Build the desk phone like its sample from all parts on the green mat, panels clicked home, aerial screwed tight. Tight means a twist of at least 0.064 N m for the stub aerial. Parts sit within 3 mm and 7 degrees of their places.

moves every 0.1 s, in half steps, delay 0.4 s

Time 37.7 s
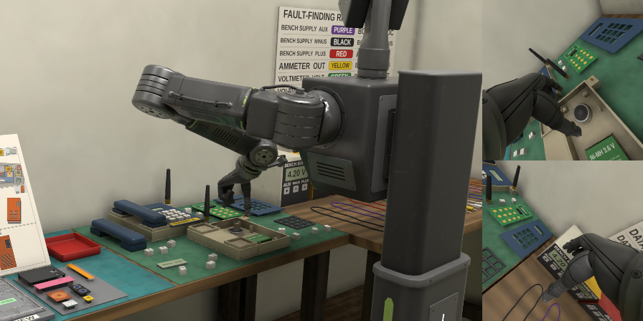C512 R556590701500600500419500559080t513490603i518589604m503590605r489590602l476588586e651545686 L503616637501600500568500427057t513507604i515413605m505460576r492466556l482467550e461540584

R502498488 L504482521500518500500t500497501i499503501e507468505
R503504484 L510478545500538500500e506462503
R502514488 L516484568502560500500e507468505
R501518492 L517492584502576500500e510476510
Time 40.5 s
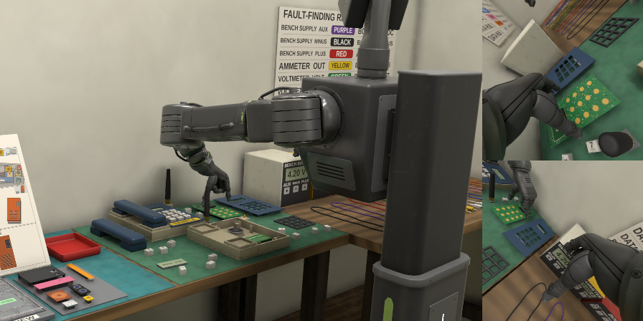C512 R556593700500600500419500559080t513490603i518589604m503590605r489590602l476588586e651546685 L490625685500600500428500431056t512508604i512414605m505463562r492466556l482467550e472560600

L500520498
L500520498
L500518498
L501516496500500500500
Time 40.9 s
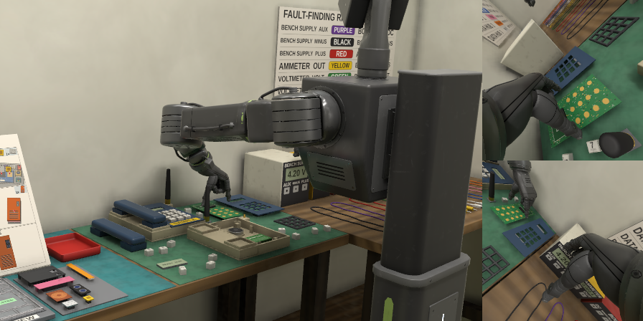C512 R556593700500600500419500559080t513490603i518589604m503590605r489590602l476588586e651546685 L490626685500600500427500431056t512508604i512414605m505463562r492466556l482467550e472560600

L501516496
L501514496
L500510498
hold
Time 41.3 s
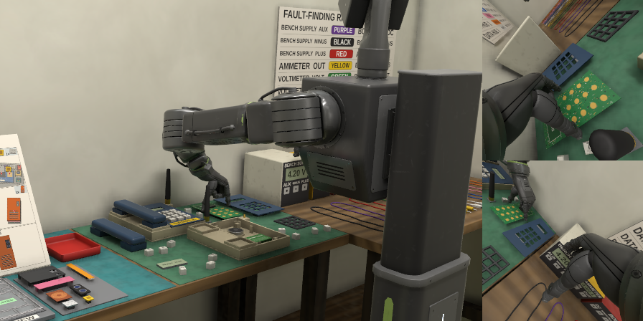C512 R556593700500600500419500559080t513490603i518589604m503590605r489590602l476588586e651546685 L490629685500600500427500432056t512508604i512414605m505463562r492466556l482467550e473562600

hold
hold
Lt500496500i500503500
Lt500494500i500508500
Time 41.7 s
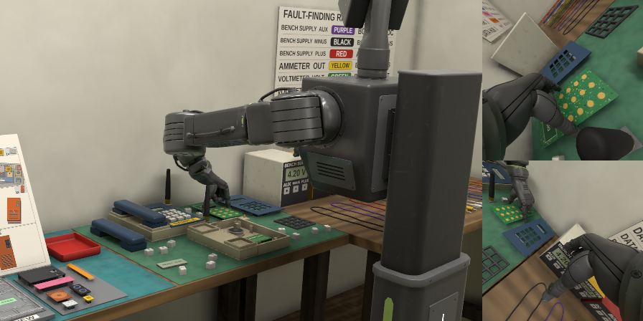C512 R556593700500600500419500559080t513490603i518589604m503590605r489590602l476588586e651546685 L490632685500600500427500432056t512508604i512414605m505463562r492466556l482467550e474564601

Lt500494500i500505500
Lt500498501i500501501
Lt500493502i500505502m500500498r500500498l500500499
Li500508502m500500497l500500498
Li501508501r500500497
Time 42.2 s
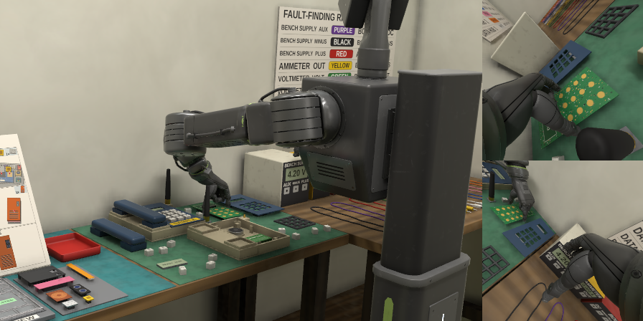C512 R556593700500600500419500559080t513490603i518589604m503590605r489590602l476588586e651546685 L490632685500600500427500432051t513504604i512419605m505463562r492466556l482467550e474564601

Lm500500497l501500498
Lt500493501r500500498l501500498
Li500506501m500500497r500500498
hold
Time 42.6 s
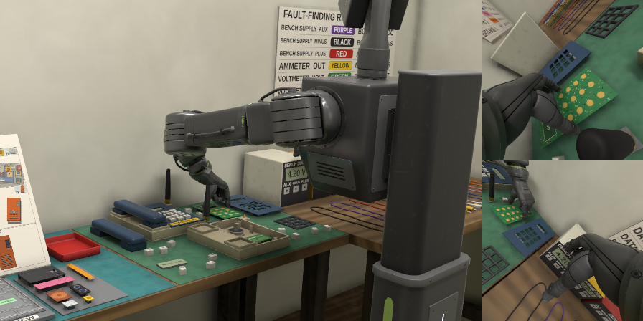C512 R556593700500600500419500559080t513490603i518589604m503590605r489590602l476588586e651546685 L490632685500600500427500432050t512504605i512419606m505463560r492466554l482467548e474564601

Lm500500498r500500498l500499498
hold
hold
Lt501493501m500500499r499499499l500499499
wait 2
L501494496
L501486496
L499470496
L503452492
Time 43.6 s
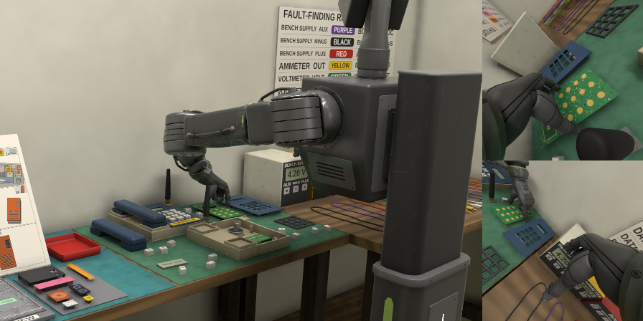C512 R556593700500600500419500559080t513490603i518589604m503590605r489590602l476588586e651546685 L490632685500600500427500432050t513503605i513418606m505463555r491466549l482466544e474564601

L519438475e469452478
L539434452e458440466
L563452426e452440450
L578474409e458446452
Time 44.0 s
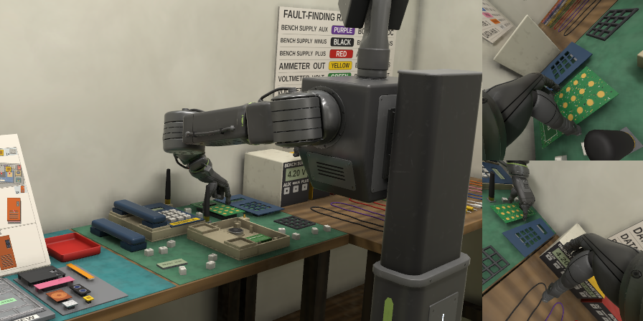C512 R556593700500600500419500559080t513490603i518589604m503590605r489590602l476588586e651546685 L490629685500600500427500432050t513503605i513418605m505463555r491465549l482466544e473563600

L581490393e461450446
L574498384e467450449
Re498498502 L560500375e468450443
L543500370e469450435
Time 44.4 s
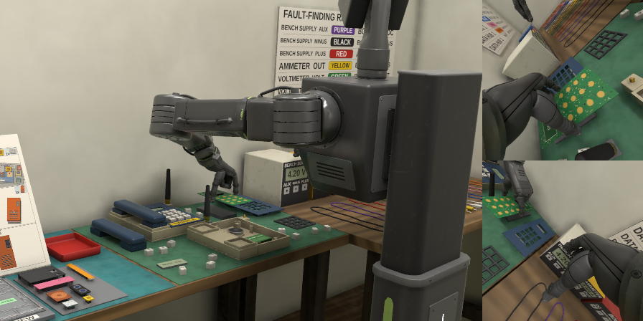C512 R556593700500600500419500559080t513490603i518589604m503590605r489590602l476588586e651546685 L497620678499600501427500431050t513503605i513418605m505463555r491465549l482466544e467554595

L525500364e470456429
L511500364
L501500374e469494407
L498506390e472516407
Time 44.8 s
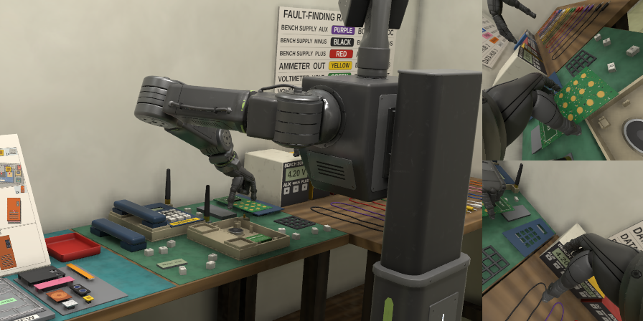C512 R556593700500600500419500559080t513490603i518589604m503590605r489590602l476588586e651545685 L509620659499600501427500431050t513503605i513418605m505463555r491465549l482466544e461545586

L499516420e482526434
L499524449e490520464
L499530473498502500500
L500530488
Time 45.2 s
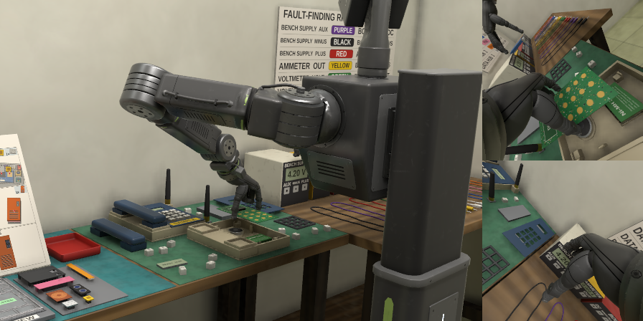C512 R556593700500600500419500559080t513490603i518589604m503590605r489590602l476588586e651545685 L511620638500600501427501431050t513503605i513418605m505463555r491465549l482466544e456538573

L501522494
hold
hold
Lt499494501i500507501r500499499
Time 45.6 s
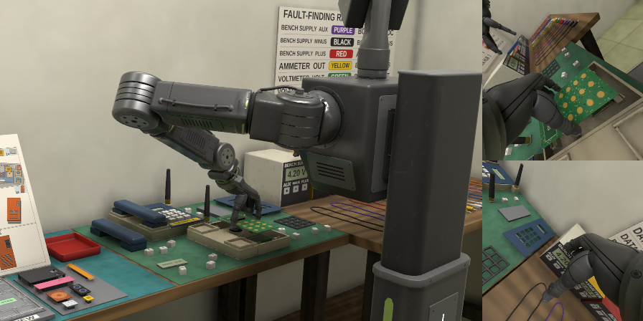C512 R556593700500600500419500559080t513490603i518589604m503590605r489590602l476588586e651546685 L510623630500600501427500432050t513503605i513418605m505463555r491465549l482466544e454542564

hold
hold
hold
L499502496500500502500t500489501i501511501
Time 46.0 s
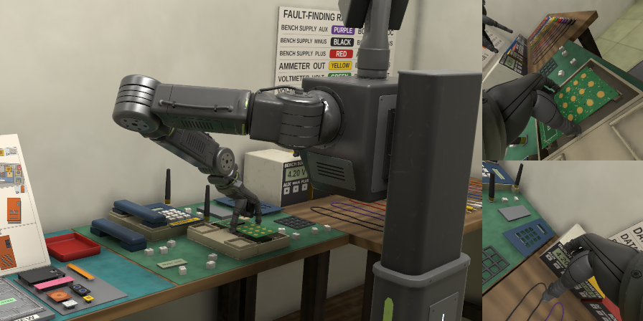C512 R556593700500600500419500559080t513490603i518589604m503590605r489590602l476588586e651546685 L510626630500600500427500432050t513503605i513418605m505463555r491465549l482466544e454544564

L499504494499498504500t500488501i501512501m500499499l500500499
L499508494t500487501i500513501r500499499
L499510494m500499498
L499512494500500502500t501489501i500513502r500499499
L499512494
L499514496
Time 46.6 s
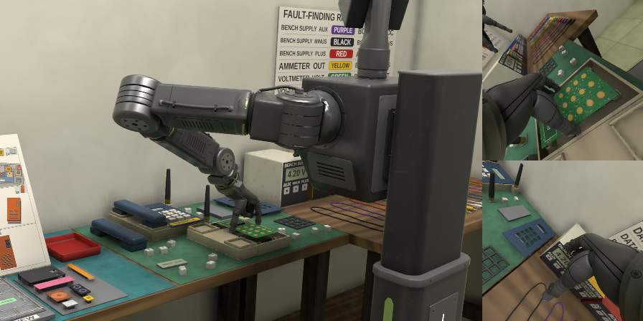C512 R556593700500600500419500559080t513490603i518589604m503590605r489590602l476588586e651546685 L510626630499600500427499432049t513502605i513419605m505463555r492465548l482465544e454544565

L499514496
L499514496
L499514496
L499512496
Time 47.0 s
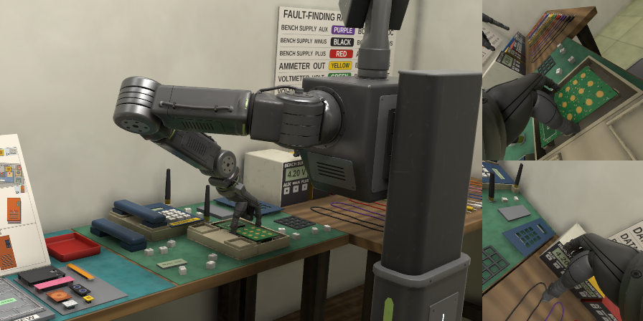C512 R556593700500600500419500559080t513490603i518589604m503590605r489590602l476588586e651546685 L510628629498600500427498432049t512501605i513417605m505462553r492464547l482465543e454545565

hold
hold
hold
hold
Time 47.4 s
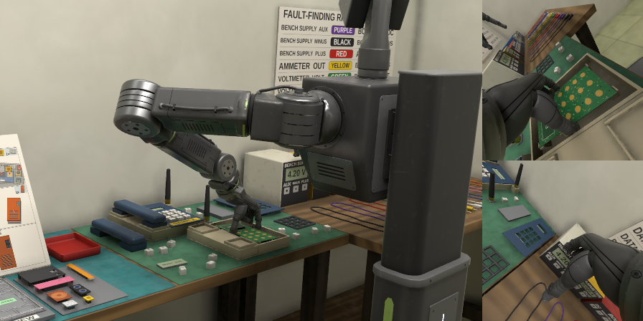C512 R556593700500600500419500559080t513490603i518589604m503590605r489590602l476588586e651546685 L510629629498600500427498432049t513500605i513417605m505462553r492464547l482465543e454546565

L500498498
hold
hold
hold
L500498498
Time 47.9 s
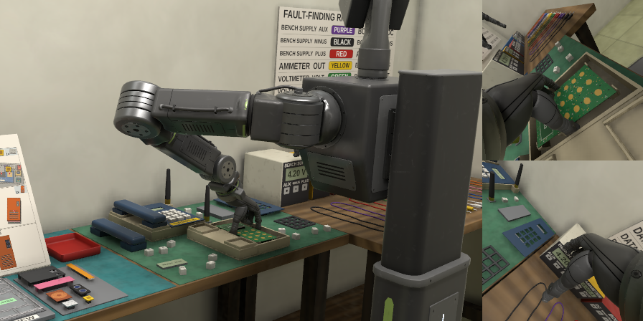C512 R556593700500600500419500559080t513490603i518589604m503590605r489590602l476588586e651546685 L510630629498600500427498432048t513500605i513417605m505462553r492464547l482465543e454547565

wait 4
Lt500495501i500507501
Lt500499500i500500501
Lt500501500i500499500
Lt500502500i500499500
Lt500503500i500499500
hold
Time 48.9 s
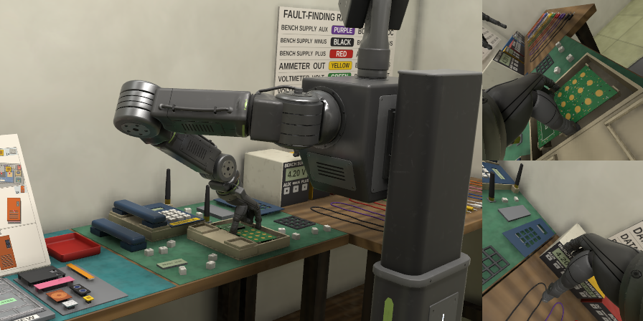C512 R556593700500600500419500559080t513490603i518589604m503590605r489590602l476588586e651546685 L510630630498600500427498432050t513502605i513416605m505462553r492464547l482465543e454547565

Lt500504499
hold
L499498496t500505499
L499494496t500506499e498502491
L497488495500500498500i501502501e497504485
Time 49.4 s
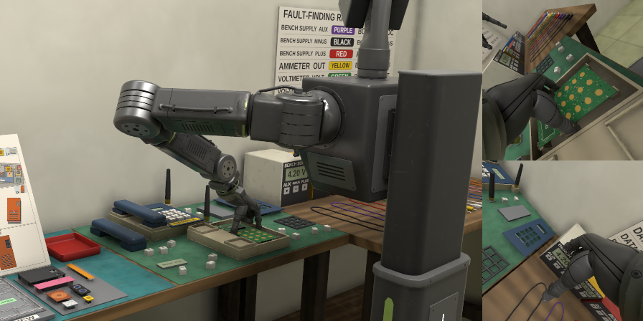C512 R556593700500600500419500559080t513490603i518589604m503590605r489590602l476588586e651546685 L510630630498600500427498432052t513502605i512413604m505462553r492464547l482465543e454547565

L499480496t500507499e495504481
L499474496500500498500i500502501e497500483
L499472496500500498500t500508498e495490485
L499476496500500498500t499508497
Lt499509497
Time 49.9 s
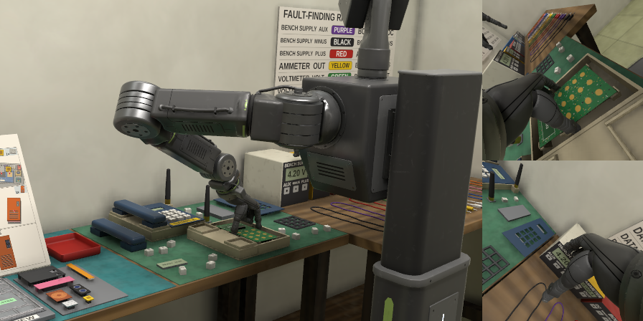C512 R556593700500600500419500559080t513490603i518589604m503590605r489590602l476588586e651546685 L510629630498600500427498432052t513502605i513413605m505462553r492464547l482465543e454547564

Li500499500
Lt500500501m500501504r500500501l500501503
L498498500t500490501i500506500m500502510r500503508l500502507
L495498503t500483501i500512500m500501509
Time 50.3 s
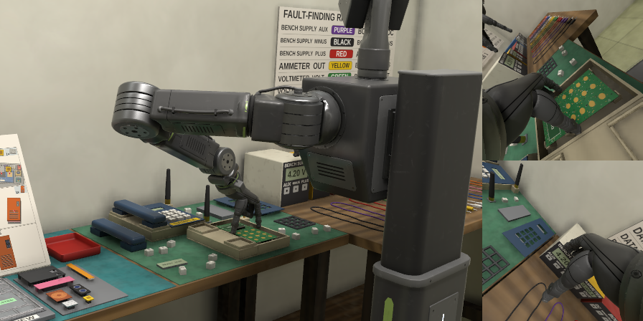C512 R556593700500600500419500559080t513490603i518589604m503590605r489590602l476588586e651546685 L510625629499600500427500432052t513503605i513415605m505462553r492464547l482465543e453547562

R500498498 L493498507i500511500
L491500506t500496500i500502500
L493502507t500491500i500508500m500500498r500499499l501499499
L495506503t500497500i500501500m501500500r500499500l501500500
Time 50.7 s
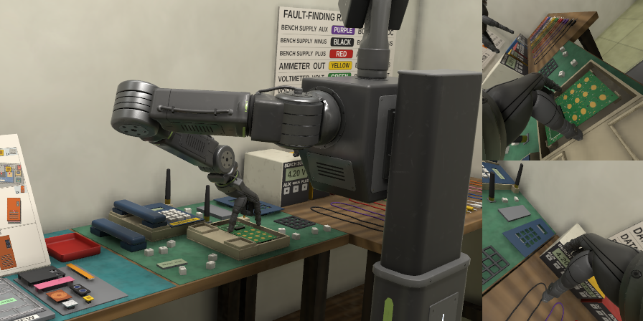C512 R556593700500600500419500559080t513490603i518589604m503590605r489590602l476588586e651546685 L510624629500600500427500432055t513507604i513417606m505463557r492465550l482467546e453546562

Lt500493500i500505500m500500499l501500500
L500504498t500502500i500499500m500500501r500500501
Lt500503500i500499500
hold
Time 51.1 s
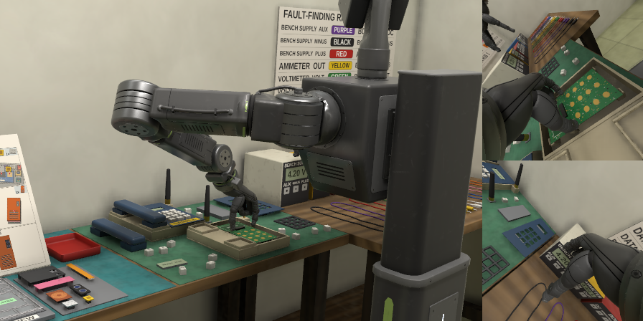C512 R556593700500600500419500559080t513490603i518589604m503590605r489590602l476588586e651546685 L509624631500600500427500432036t513494604i513427606m505463562r492466555l482467550e453546562

hold
hold
hold
L500504498
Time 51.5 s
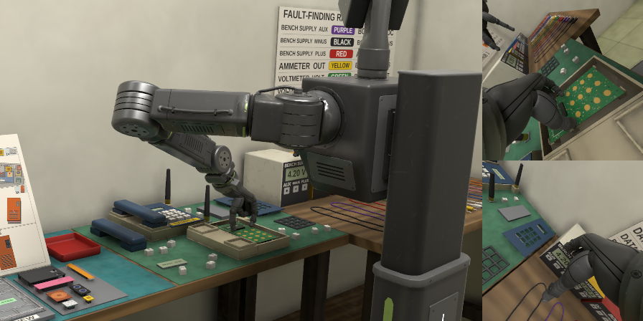C512 R556593700500600500419500559080t513490603i518589604m503590605r489590602l476588586e651546685 L508625631500600500427500432032t513491604i513429606m505463562r492466555l483467550e453546562

L500508498
L500512498
L500512498
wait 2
L500500498500500500500
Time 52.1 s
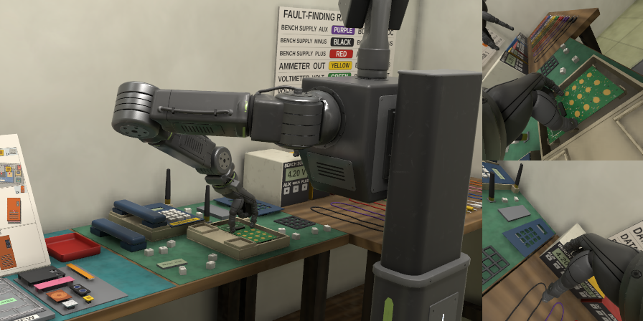C512 R556593700500600500419500559080t513490603i518589604m503590605r489590602l476588586e651546685 L508626631500600500427500432034t513493604i513428606m505463562r492466555l483467550e453547562

hold
hold
hold
hold
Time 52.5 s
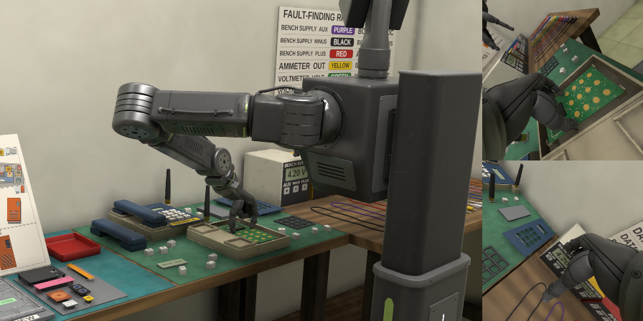C512 R556593699500600500419500559080t513490603i518589604m503590605r489590602l476588586e651546685 L509626631500600501427501432034t513493604i513429605m505463562r492466555l483467550e453547562

hold
L498500498498500502500t500503500i500496499
Li500495499
hold
Li499497500
hold
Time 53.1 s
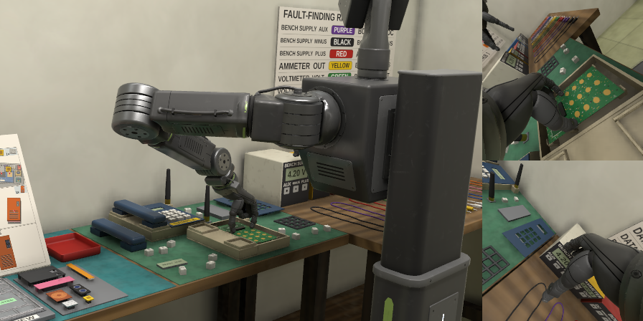C512 R556593700500600500419500559080t513490603i518589604m503590605r489590602l476588586e651546685 L509626631500600501427501432034t513493604i513429606m505463562r492466555l483467550e453547562

Li500501500
L502494498
L502476498
L502456498
L500444498
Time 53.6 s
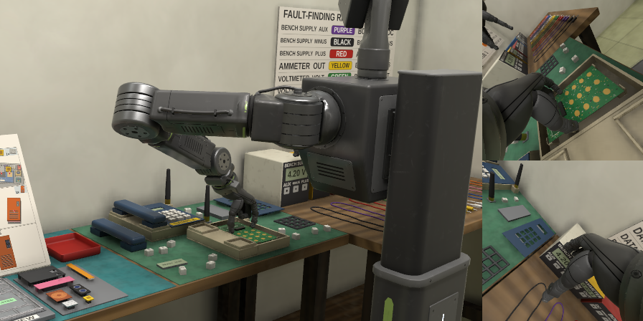C512 R556593700500600500419500559080t513490603i518589604m503590605r489590602l476588586e651546685 L508626631500600500427500432040t513496604i512423605m505463562r492466555l483467550e453547563

L501446496i500501501
L500464498
hold
L500494498
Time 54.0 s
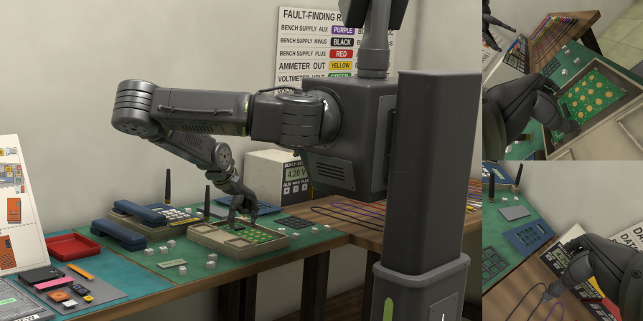C512 R556593700500600500419500559080t513490603i518589604m503590605r489590602l476588586e651546685 L508622631500600500427500432040t513496604i512425605m505463562r492466555l483467550e453546562

hold
hold
hold
hold
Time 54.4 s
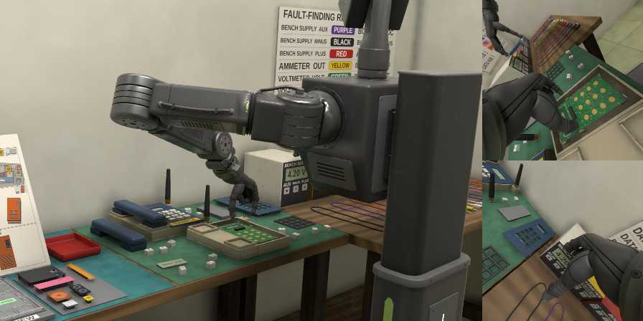C512 R556593700500600500419500559080t513490603i518589604m503590605r489590602l476588586e651546685 L508616631500600500427500432039t513496604i512426606m505463562r492466555l483467550e453542560

Li500499500
Lt500502500i500497500
Lt500506501i500492500
Lt500511500i500489499
Lt500512499i500489498
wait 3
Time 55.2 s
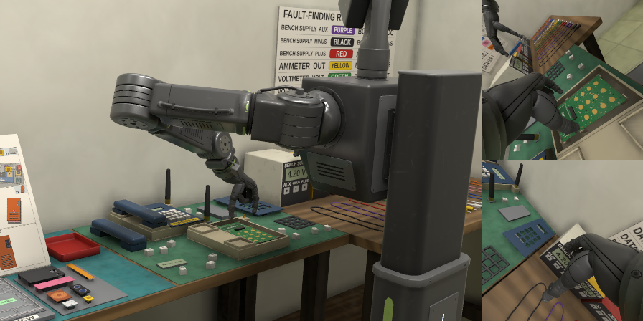C512 R556593700500600500419500559080t513490603i518589604m503590605r489590602l476588586e651546685 L508616631500600500427500432047t512501605i512419606m505463562r492466555l483467550e453542560

hold
L489500484500514500500t500493501i500503501
L476500467500530500500t500489498i500508501
L459504448500550500500t500486493i500511497
L447508433500566500500t500487487i500512491
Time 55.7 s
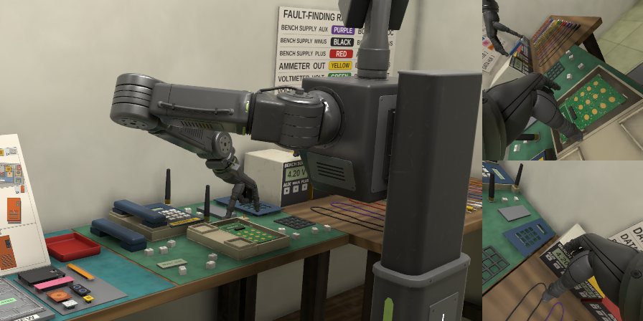C512 R556593700500600500419500559080t513490603i518589604m503590605r489590602l476588586e651546685 L508616631500600500427500432061t513510603i512411604m505463562r492466555l483467550e453542560

L441512424500576498500t500490489i500511487e498530447
L438514419500580498500t500493493i501510490e500524455
L438516419500580498500t500497497i500503495e500514465
L436516419498580500500t500497499i500503499e500506476
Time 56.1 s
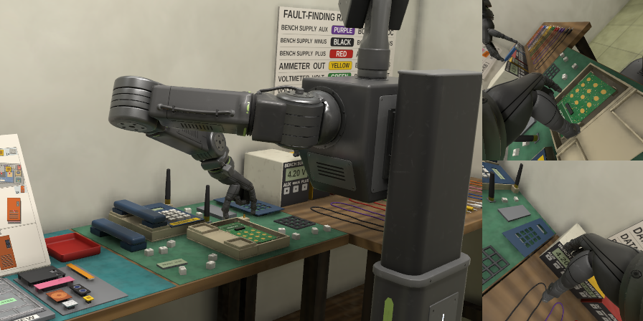C512 R556593700500600500419500559080t513490603i518589604m503590605r489590602l476588586e651546685 L505617627499600500419499442045t513499602i512420605m505463562r492466555l483467550e453544555

L436516419498582500500i500502500e501502486
L435514421498582502500t500496500i501505499m500500499r500500499l500500499e500496490
L435514421498582502500t500500501i500501500m500500501r500501500l499500500e498484498
Re498500500 L435514421498580502500t500497500i500503500m500500499r500500499l500500499e499470506
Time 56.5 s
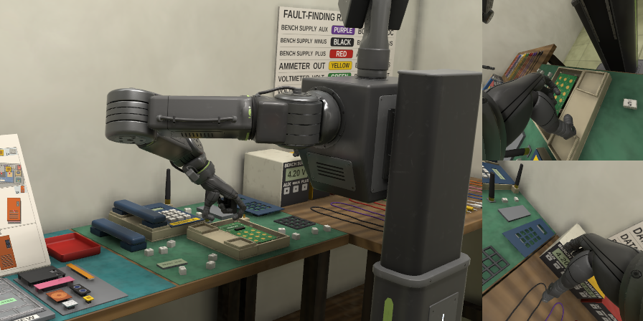C512 R556593700500600500419500559080t513490603i518589604m503590605r489590602l476588586e651546685 L495619615500600501402500482027t513488591i513433591m505463562r492466555l483467550e453548547

L435514421498580502500t501501500i500499500m500500501r500500501l500500501e500462510
L437516421498580502500t500501500i500499500e501458508
L442522428498574502500e500464510
L449528436497564504500e501472516
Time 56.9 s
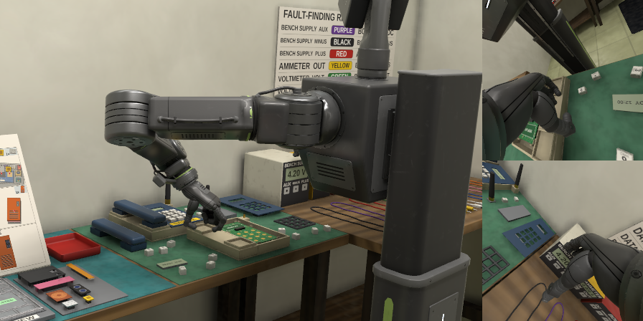C512 R556593700500600500419500559080t513490603i518589604m503590605r489590602l476588586e651546685 L485622602500600501404500527023t513485591i514436591m505463562r492466555l482467549e453548544

L464538455497542504500e500490520
L480544474
L492534488
hold
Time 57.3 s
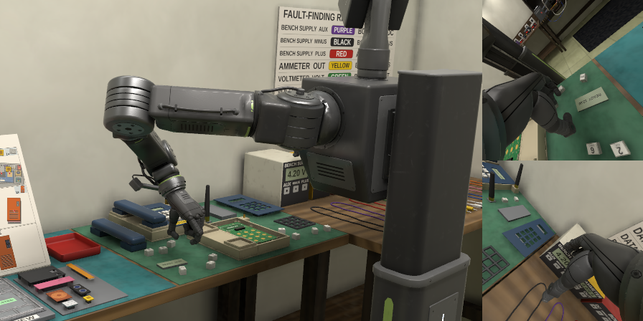C512 R556593700500600500419500559080t513490603i518589604m503590605r489590602l476588586e651546685 L475625589501600501425500566024t513486591i513435591m505463563r492466556l482467550e453542544

hold
hold
hold
hold
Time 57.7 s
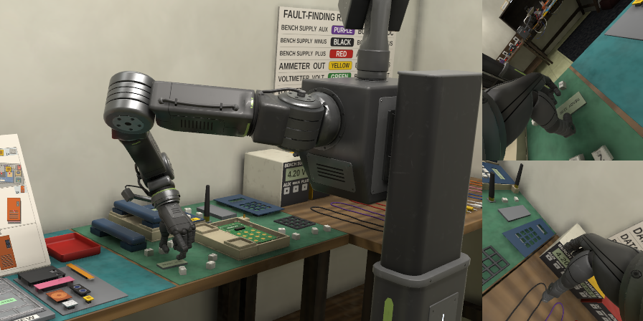C512 R556593700500600500419500559080t513490603i518589604m503590605r489590602l476588586e651546685 L470631583500600500438500579024t513486591i513435591m505463563r492466556l482467550e453541547

hold
L500502498500502500500
L502506498
L502510498
L502512498
L502514498
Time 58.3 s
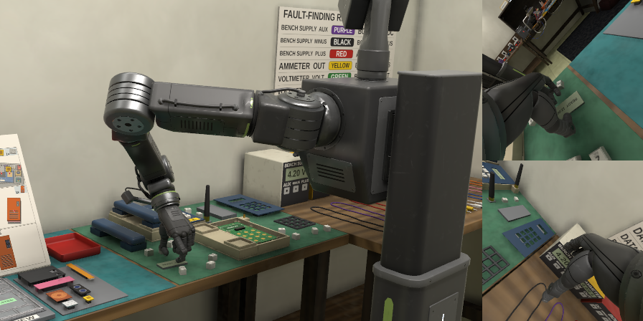C512 R556593700500600500419500559080t513490603i518589604m503590605r489590602l476588586e651546685 L470632583500600500438500579024t513486591i513435591m505463563r492466556l482467550e453542547

L502514498
L502514500
L500514500
L500510498
